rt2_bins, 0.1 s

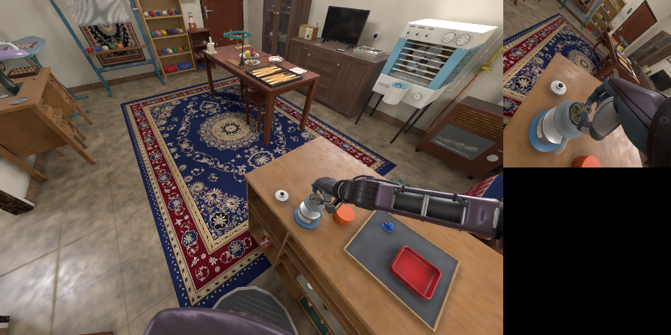R 498 -91 157, 5 3 -100, 81 59 5, 3, tips 15 27 91, 16 48 93, 5 38 53, -9 36 47, -18 35 43. Base. Camera 126 23 667, 63 22 -75, 33 -95 0

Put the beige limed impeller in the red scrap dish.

0 128 128 129 128 128 128 253 128 128 128 128 128 128 128 128 128 128 128 128 128 128 128 128 128 128
